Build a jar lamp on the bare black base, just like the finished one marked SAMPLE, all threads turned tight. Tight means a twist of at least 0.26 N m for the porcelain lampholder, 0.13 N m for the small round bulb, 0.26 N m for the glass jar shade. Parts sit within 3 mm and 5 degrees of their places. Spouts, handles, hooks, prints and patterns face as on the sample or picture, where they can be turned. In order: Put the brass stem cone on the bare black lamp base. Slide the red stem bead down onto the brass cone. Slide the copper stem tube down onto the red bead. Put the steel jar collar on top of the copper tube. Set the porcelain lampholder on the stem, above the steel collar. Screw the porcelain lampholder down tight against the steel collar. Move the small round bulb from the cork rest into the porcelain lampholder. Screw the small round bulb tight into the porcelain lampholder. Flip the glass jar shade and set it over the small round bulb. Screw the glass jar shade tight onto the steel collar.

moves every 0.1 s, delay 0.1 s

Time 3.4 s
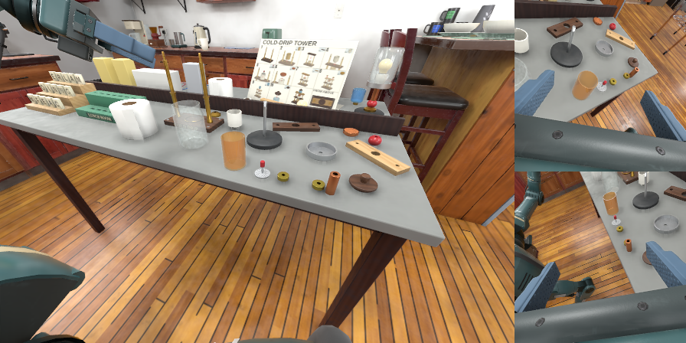C536 R577499293422545544552508585110e630538230 L450506353583547530544480412110e385543299 E519536

hold
R500499500 L500499500
R500495500e500495500 L500495500e500495500
R500490500e500490500 L500490500e500490500
R500485500e500485499 L500485500e499485499
R500481500e500482501 L500481500e501482501
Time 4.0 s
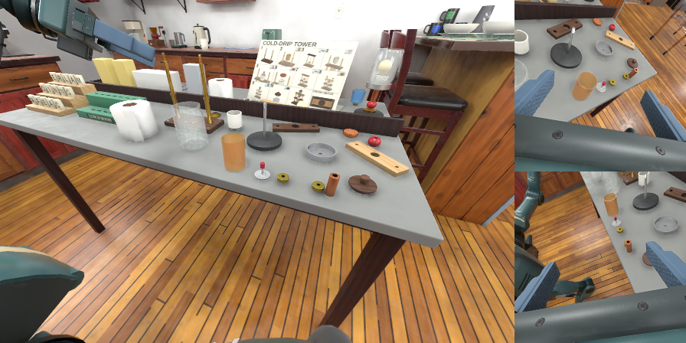C536 R577499293422545543552508585110e629538230 L450506353583547530544480412110e385542299 E519536

R500477500e500478502 L500477500e502478502
R500473500e499475503 L500473500e502475503
R500475500e500477502 L500475500e502477502
R500477500e500477501 L500477500e501478501
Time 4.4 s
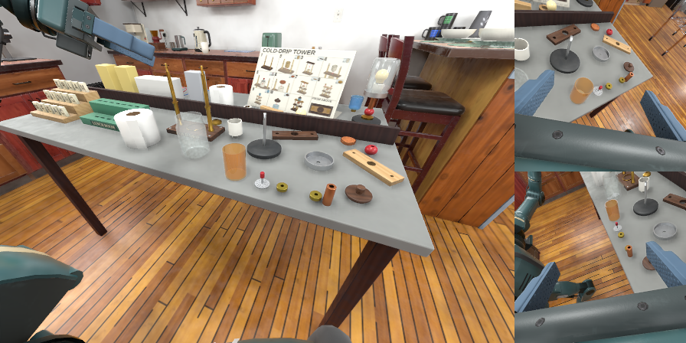C536 R577498293422545543552508585110e629537231 L450505353583547530544480412110e385542300 E519536

R500479500e500478499 L500479500e499478499
R500480500e500479499 L500480500e499479499
R500481500e500481500 L500481500e500481500
R500481500e500481500 L500481500e500481500
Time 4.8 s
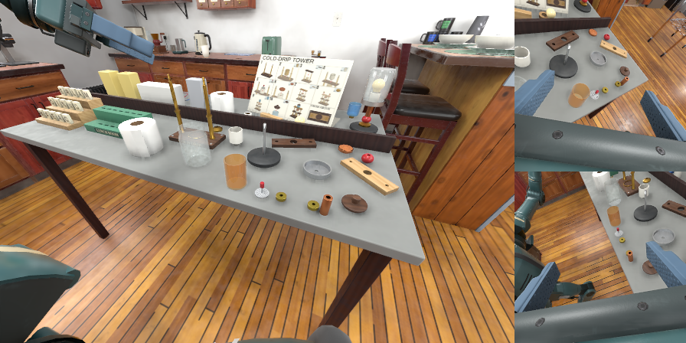C536 R577497293422545543552508585110e629536231 L450504353583547530544480412110e386541300 E519536

R500481500e500481500 L500481500e500481500
R500481500e500481500 L500480500e500481500
R500482500e500481499 L500482500e500481500
R500482500e500482499 L500482500e500481500
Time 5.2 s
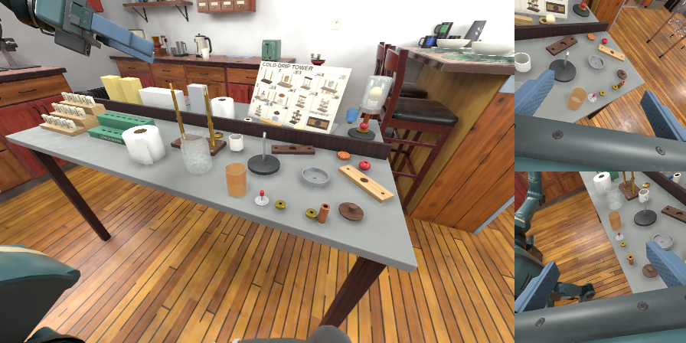C536 R577497293422545543552508585110e629537231 L450504353583547531544480412110e386541300 E519536

R500479500e500480500 L500480500e500480500
R500479500e500479501 L500479500e500479500
R500480500e500480500 L500480500e500479499
R500478500e500478500 L500478500e500478500
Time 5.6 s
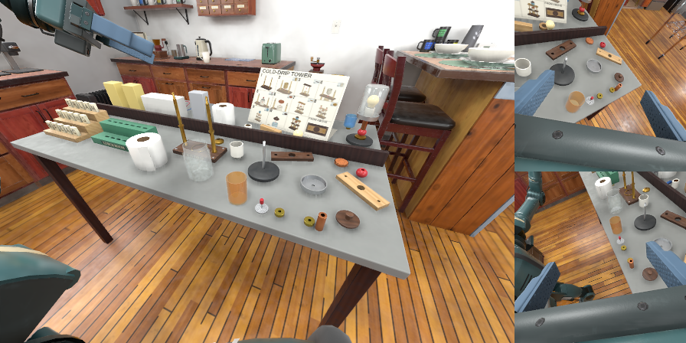C536 R577497293422545543552508585110e629537231 L450504353583547530544480412110e386542300 E519536

R500477500e500477499 L500476500e500477500
R500478500e500478499 L500478500e500478500
R500478500e500478500 L500479500e500478500
R500478500e500477500 L500478500e499477499
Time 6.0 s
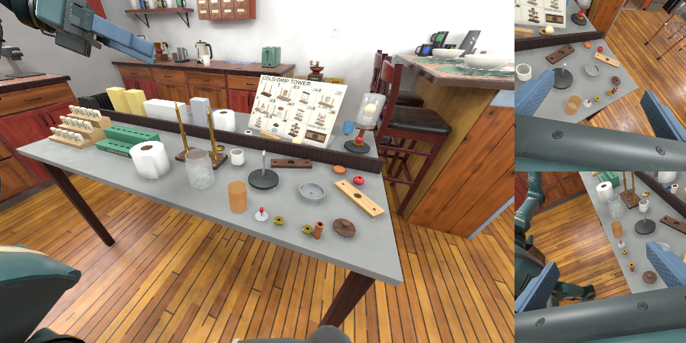C536 R577498293422545543552508585110e629537231 L450504353583547530544480412110e386542300 E519536

R500479500e500479499 L500479500e499478499
R500480500e500480500 L500479500e500480500
R500479500e500480500 L500479500e501480501
R500481500e500480499 L500481500e499480499
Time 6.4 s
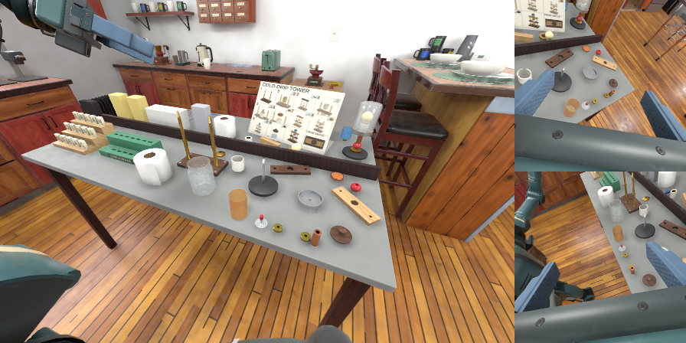C536 R577497293422545543552508585110e629537231 L450504353583547530544480412110e386542300 E519536

R500484500e500483498 L500484500e498482497
R500488500e501485496 L500488500e497485496
R500493500 L500493500e498491497
Le500497500
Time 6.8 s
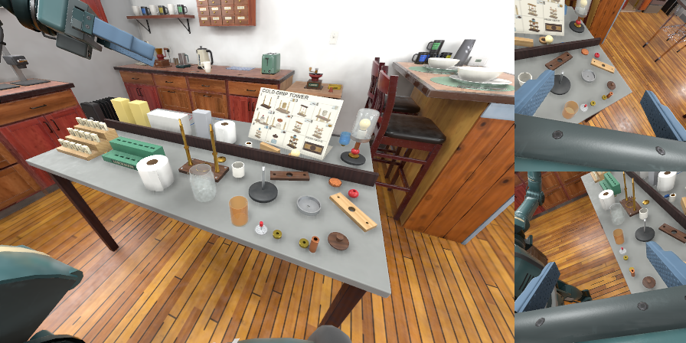C536 R577499293422545543552508585110e629538230 L450506353583547530544480412110e385542299 E519536

hold
hold
hold
L500499500
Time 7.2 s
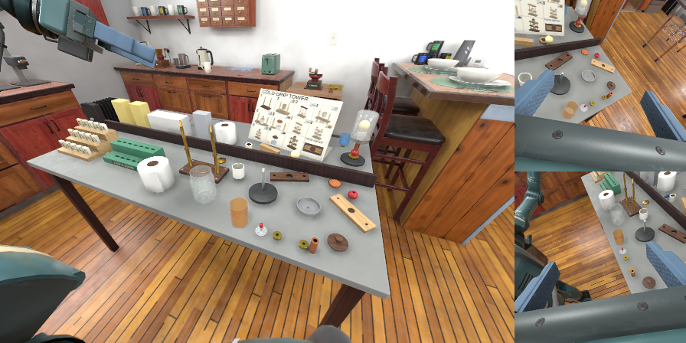C536 R577499293422545543552508585110e630538229 L450506353583547530544480412110e385543299 E519536

R500504504499501499460 L504504499500500501460
R501515512498503497460 L512513498499499502460
R501529520496506495460 L521524496499499504460
R502540528494508494466 L529534494498498506460
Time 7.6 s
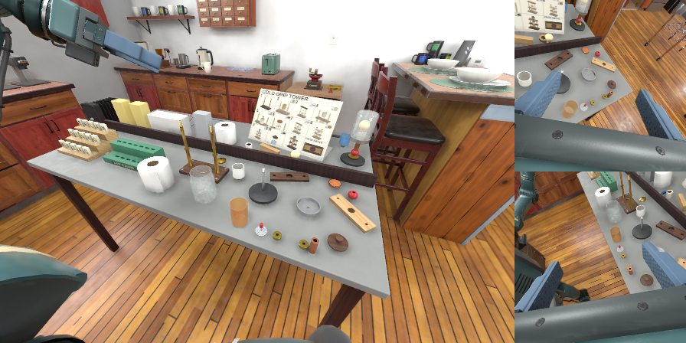C536 R578503297425548545555508583096e630538230 L453510352582549531545480413091e385543299 E519536

R503546533493510493500 L534540493498498507460
R503549535492510492500 L536542493498498508500
R503549535492510492500 L536542493498498508500
R503549534493510492500 L536542492497498507500
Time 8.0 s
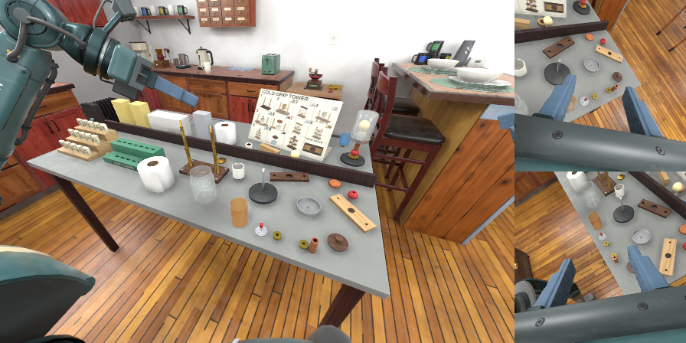C536 R579523310437560548566510574067e629542231 L467526349575558531549483414055e384546297 E519536

R503550534493511491500 L537542492497498507500
R503549534492511491500 L536542492498498507500
R503548534492510492500 L536542493498497507500
R503548534493510492500 L536542493498497507500
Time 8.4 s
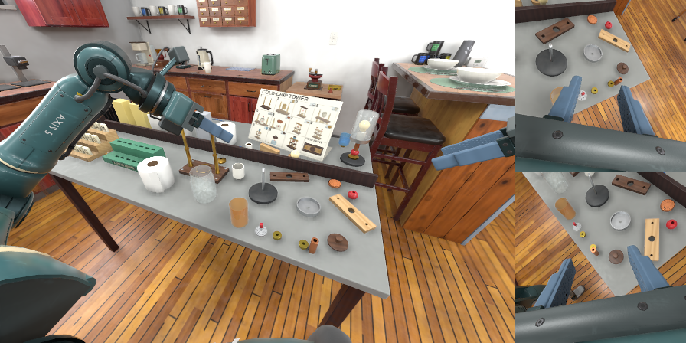C536 R580543324452573549577509563067e627545237 L482544346568567531553485416047e389551302 E519536

R503549534493511492500 L536541492498498508500
R503548533493511492500 L536541492497498508500
R503548533493510492500 L536541492497498507500
R503547533493510492500 L536542492498498507500
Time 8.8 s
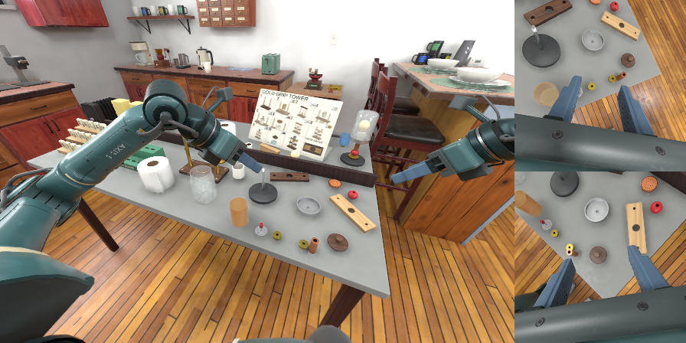C536 R581564338468582547586505550067e623549246 L497562342559575530557488419047e400557310 E519536

R503542529494509492500 L536542492498498507500
R502532522495507494500 L537542492497497508500
R502520514497505496500 L536541492497497507500
R501509507 L536541491498498507500
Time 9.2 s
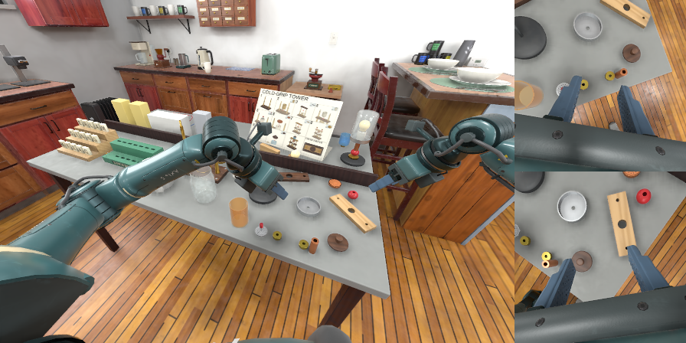C536 R582579349481589542592501540067e617552256 L512580338549582529560492421047e416565316 E519536

L536542491498498507500
R500499500500500500500 L536542491497498508500
L536541492497498508500
L535540491498498507500
